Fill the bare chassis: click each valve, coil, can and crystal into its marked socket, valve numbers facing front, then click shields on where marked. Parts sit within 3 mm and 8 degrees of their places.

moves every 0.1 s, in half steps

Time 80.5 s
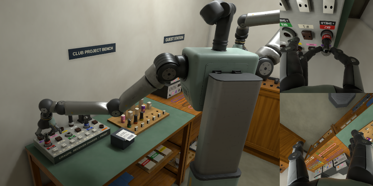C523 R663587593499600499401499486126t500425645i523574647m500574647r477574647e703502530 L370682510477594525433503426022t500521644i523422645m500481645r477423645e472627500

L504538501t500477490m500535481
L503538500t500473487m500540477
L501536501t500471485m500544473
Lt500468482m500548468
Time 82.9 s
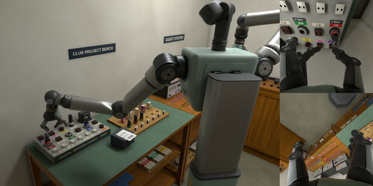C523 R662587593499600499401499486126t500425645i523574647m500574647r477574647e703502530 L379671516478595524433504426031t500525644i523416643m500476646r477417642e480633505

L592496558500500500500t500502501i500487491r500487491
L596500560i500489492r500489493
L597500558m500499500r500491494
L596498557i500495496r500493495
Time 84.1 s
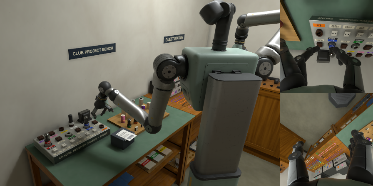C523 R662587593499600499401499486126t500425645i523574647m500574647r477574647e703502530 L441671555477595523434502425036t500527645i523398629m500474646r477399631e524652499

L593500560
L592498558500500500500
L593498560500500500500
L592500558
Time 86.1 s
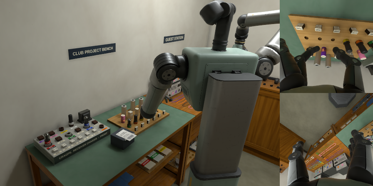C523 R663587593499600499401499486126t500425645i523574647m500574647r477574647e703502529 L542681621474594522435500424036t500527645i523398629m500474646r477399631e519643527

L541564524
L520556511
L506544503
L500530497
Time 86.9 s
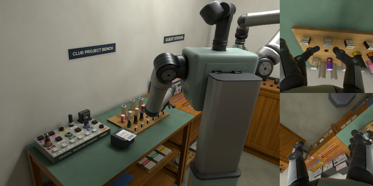C523 R663587593499600499401499486126t500425645i523574647m500574647r477574647e703502529 L548695625475594523435501424036t500527645i523398629m500474646r477399631e523642529

hold
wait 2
L496498496
L494500497
L494500497
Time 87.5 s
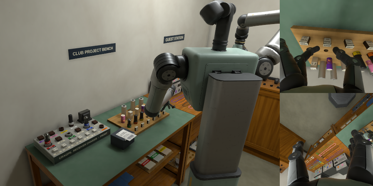C523 R663587593499600499401499486126t500425645i523574647m500574647r477574647e703502529 L548696624475594523435501424036t500527645i523398629m500474646r477399631e523642529

hold
hold
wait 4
L499506499
L499514496t500499500m500501500r500498498
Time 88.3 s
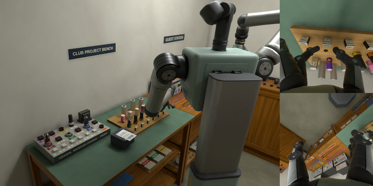C523 R663587593499600499401499486126t500425645i523574647m500574647r477574647e703502529 L548696624475594523435501424036t500527645i523398629m500474646r477399631e523642529

L499520496
L497522497t500492498i500502502m500512497r500500499
L499518499t500499500i500500499m500501500r500498498
L500510497t500497501m500502501
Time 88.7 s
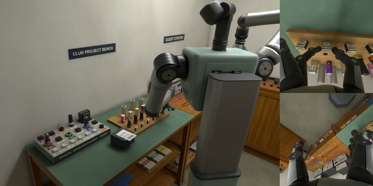C523 R663587593499600499401499486126t500425645i523574647m500574647r477574647e703502529 L548701624475594523435501424026t500524644i523398630m500480645r477401632e523643529

Lt500495501m500502502
Lt500491501m500507501
L499498499t500495499m500508499
Lt500482492i500498498m500527487r500499499
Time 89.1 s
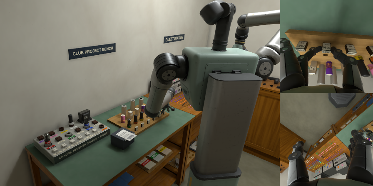C523 R663587593499600499401499486126t500425645i523574647m500574647r477574647e703502529 L548701624475594523435501424021t500520646i523402633m500481647r477400632e524643528

Lt500469482i500501501m500544470r500502502
L499492499t500462475i500504503m500552457r500505504
L499482499t500464477i500505504m500551459r500507505
L499470499t500464477i500506504m500552458r500507505
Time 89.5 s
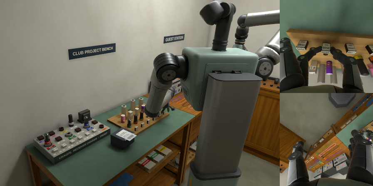C523 R663587593499600499401499486126t500425645i523574647m500574647r477574647e703502529 L548700624475594523435501424016t500517643i523405636m500483646r477405636e523643529

L497462497i500506504r500507505
L490452490r500507504
L480444483i500506503r500506504
L460440469
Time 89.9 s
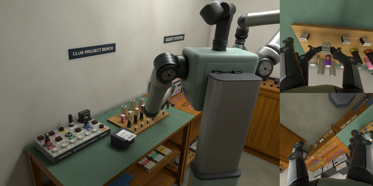C523 R663587593499600499401499486126t500425645i523574647m500574647r477574647e703502529 L546690623475594523435502424016t500517643i523412640m500483646r477413641e521643527

L444444455i500506503r500504502
L428454442i500506503r500502501
L418464435i500506503
L414474430i500505503r500502501
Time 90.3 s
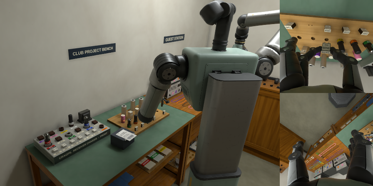C523 R663587593499600499401499486126t500425645i523574647m500574647r477574647e703502529 L531680611476594523435502424016t500517643i523419644m500483646r477416643e513646516

L414482430e465510428
L413488429
L411492430
L414494430500500500500
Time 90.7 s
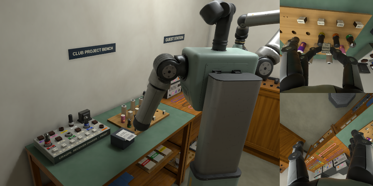C523 R663587593499600499401499486126t500425645i523574647m500574647r477574647e703502530 L512677596476594523435502424016t500517643i523422645m500483646r477418644e508649498

L414496430i500499499r500502501
L414498430
L414498433501500501500
L413498432t500465478i500501500
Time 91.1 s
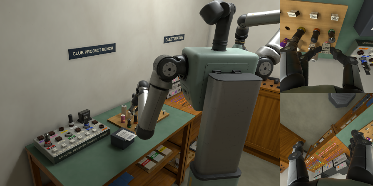C523 R662587593499600499401499486126t500425645i523574647m500574647r477574647e703502530 L493676581476594524435503424016t500517643i523421645m500483646r477419644e513651482

L413498432
L413498432500500500500
L411500430
L413498432
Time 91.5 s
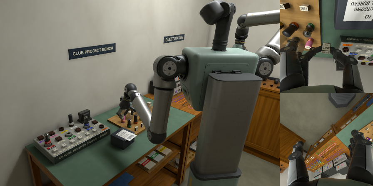C523 R662587593499600499401499486126t500425645i523574647m500574647r477574647e703502530 L474677566477594525435504425016t500517643i523423645m500483646r477420644e529653478

L411498433
L411498433
L410498432
L408498430
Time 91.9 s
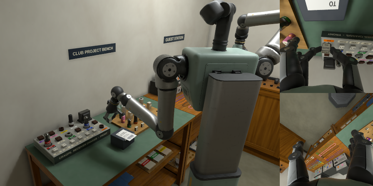C523 R663587593499600499401499486126t500425645i523574647m500574647r477574647e703502530 L454677550477594525434504425016t500517643i523423645m500483646r477420644e538653490

L413498432501500499500
L411498433
L411498433
L410496432
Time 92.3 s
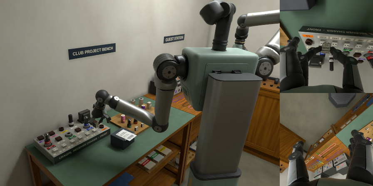C523 R662587593499600499401499486126t500425645i523574647m500574647r477574647e703502530 L436677535478594526434505425016t500517643i523423645m500483646r477420644e531652505

L410496432
L413498432
L413500429
L413500429500498500500
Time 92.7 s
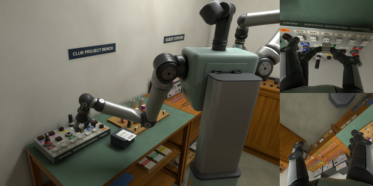C523 R662587593499600499401499486126t500425645i523574647m500574647r477574647e703502530 L416677520478594526434505425016t500517643i523423645m500483646r477420644e514648510

L414502430
L413504429
L414508430
L424512438
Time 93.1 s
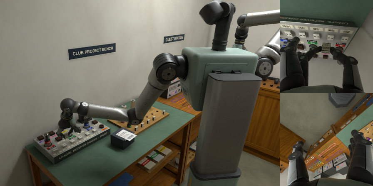C523 R662587593499600499401499486126t500425645i523574647m500574647r477574647e703502530 L397679506478594526435506425016t500517643i523423645m500483646r477420644e496643507

L437514447
L456518465
L473520476
L490518487
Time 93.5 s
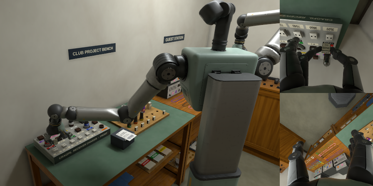C523 R662587593499600499401499486126t500425645i523574647m500574647r477574647e703502530 L386683497478594526435506425016t500517643i523423645m500483646r477420644e486638502

L499514496
hold
Lt500465479m500552457
hold
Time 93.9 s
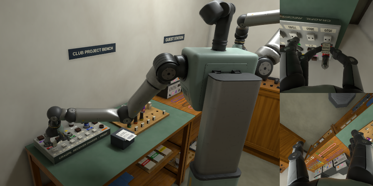C523 R662587593499600499401499486126t500425645i523574647m500574647r477574647e703502530 L386685497478594526435505424016t500517643i523423645m500483646r477420644e486638501

hold
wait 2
L506498500
hold
hold
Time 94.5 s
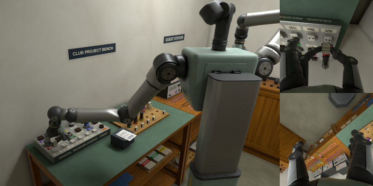C523 R662587593499600499401499486126t500425645i523574647m500574647r477574647e703502530 L386685497478594526435505424016t500517643i523423645m500483646r477420644e486638502

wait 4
L501498496501500499500
L499502493503502497500
L497504494
L500504497
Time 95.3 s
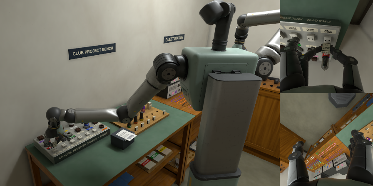C523 R662587593499600499401499486126t500425645i523574647m500574647r477574647e703502530 L386686496479594527434507425016t500517643i523423645m500483646r477420644e485637501

L501506499
L501508499
L501508499
L503508497
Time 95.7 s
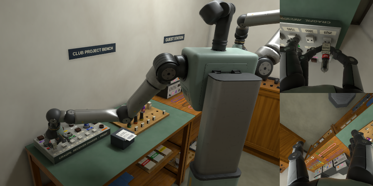C523 R662587593499600499401499486126t500425645i523574647m500574647r477574647e703502530 L386688497479594527434507425016t500517643i523423645m500483646r477420644e485638501

L503508497
L501508499
hold
hold
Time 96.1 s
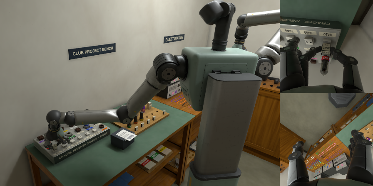C523 R662587593499600499401499486126t500425645i523574647m500574647r477574647e703502530 L386690496479594527434507425016t500517643i523423645m500483646r477420644e485638501

hold
L501508499
L501520499
L503528500
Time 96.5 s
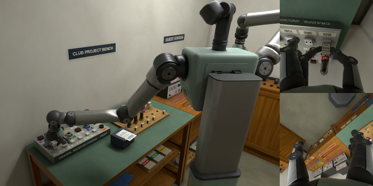C523 R663587593499600499401499486126t500425645i523574647m500574647r477574647e703502530 L386690496479594527434506425016t500516643i523423645m500483646r477420644e485638501

L503534500
L503534500t500465478m500552459
hold
hold
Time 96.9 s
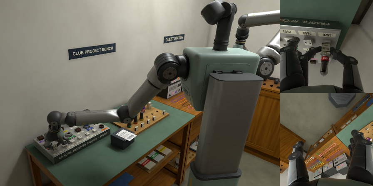C523 R663588593499600499401499486126t500425645i523574647m500574647r477574647e703502530 L386691496478594527434506425016t500516643i523423645m500482645r477420644e485637501

L504518501t500467480m500550463
L504506501t500470484m500548468r500501500
L503500500t500475487i500501500m500542475
L503492500t500480491m500535482r500501500
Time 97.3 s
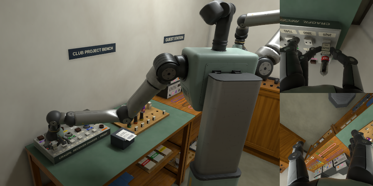C523 R662587593499600499401499485126t500425645i523574647m500574647r477574647e703502530 L386691496479594527434507425017t500516643i523423645m500482646r477421645e485638501

L504492499t500483493m500530486r500502501
Lt500485495m500526489
Lt500487495i500499500m500522491
Lt500489496m500518493r500501500
Lt500492498m500513496
L501498499t500497499i500501500m500504499
Lt500500499m500500499r500499500
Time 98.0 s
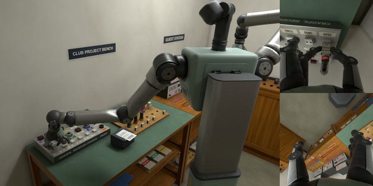C523 R662587593499600499401499486126t500425645i523574647m500574647r477574647e703502530 L386690496479594527434507425019t500518645i523423645m500482647r477423645e485638501

L501486499t500501500m500500499
L504472501m500500499
L513460510t500501500m500499500
L527460524t500503500i500497499m500497500r500497499
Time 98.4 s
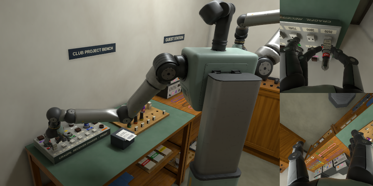C523 R662587593499600499401499486126t500425645i523574647m500574647r477574647e703502530 L387685497479594527434507425022t500520645i523424645m500481646r477422645e486638502

L544474544t500505500i500490495m500495501r500490495
L559488562t500502500i500483491m500499500r500484490
L570496574500500500500t500504500i500482489m500497500r500484490
L575498581t500504500i500485490m500497500r500486490
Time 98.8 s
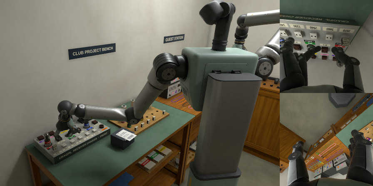C523 R662587593499600499401499486126t500425645i523574647m500574647r477574647e703502530 L398682510479594526434506425028t500524645i523409638m500478647r477408638e497643508

L576500579499500499500i500489492r500490492e575528507
L579500579499500499500
L582500577499500499500i500496497r500496496
L580500575m500499500
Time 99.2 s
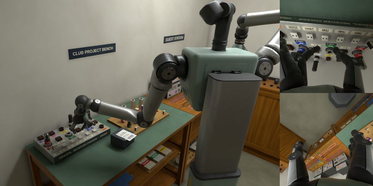C523 R662587593499600499401499486126t500425645i523574647m500574647r477574647e703502530 L415682528479595525435505424035t500527645i523398630m500475647r477402633e514649508

L583500575499500499500i500499499
L586500572
L586500567499500499500
L589500567499500499500
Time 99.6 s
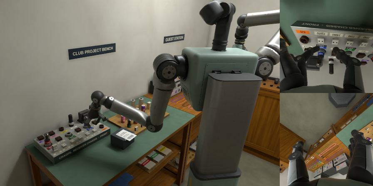C523 R662587593499600499401499486126t500425645i523574647m500574647r477574647e703502530 L433682544479595523435504424036t500527645i523398629m500474647r477402633e526652502

L590500565499502499500
L592500561499502499500e509506443
L595498558497500497500e495502441
L595500555497500497500
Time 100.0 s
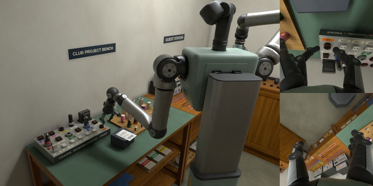C523 R662587593499600499401499486126t500425645i523574647m500574647r477574647e703502530 L454682558480596520435503424036t500527645i523398629m500474647r477402633e529653489

L596500554
L597500550499500499500
L597500547
L597504544499502499500
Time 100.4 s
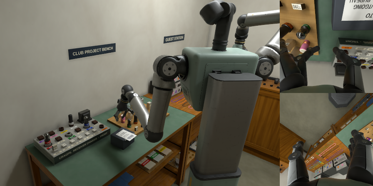C523 R663587593499600499401499486126t500425645i523574647m500574647r477574647e703502530 L475682569480596519436501424036t500527645i523398629m500474647r477402633e522652480

L600506544
L599508543
L599514540500500497500
L596518537
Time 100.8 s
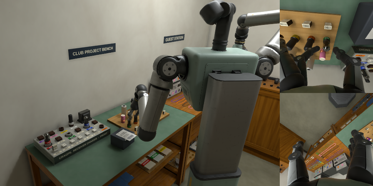C523 R662587593499600499401499486126t500425645i523574647m500574647r477574647e703502530 L498684578481597518435501424036t500527645i523398629m500474647r477402633e513651481

L583524533
L566530527500500500500
L542534517
L521534507
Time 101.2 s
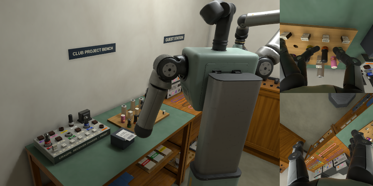C523 R663587593499600499401499486126t500425645i523574647m500574647r477574647e703502530 L513691584480597517435500424036t500527645i523398629m500474647r477402633e510650487

L507526501
L501516499
hold
hold
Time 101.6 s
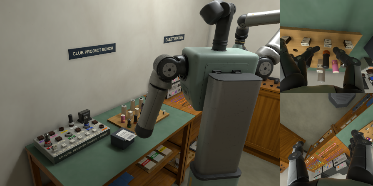C523 R663587593499600499401499486126t500425645i523574647m500574647r477574647e703502530 L514695585481597517435501424036t500527645i523398629m500474647r477402633e511650486

L499500499
hold
hold
hold
L497498497
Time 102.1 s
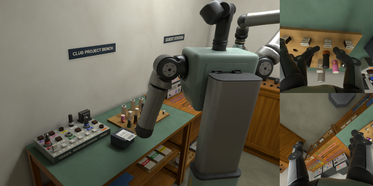C523 R663587593499600499401499486126t500425645i523574647m500574647r477574647e703502530 L514695585481597517435501424036t500527645i523398629m500474647r477402633e511650486

hold
L497500497
hold
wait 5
L499506499
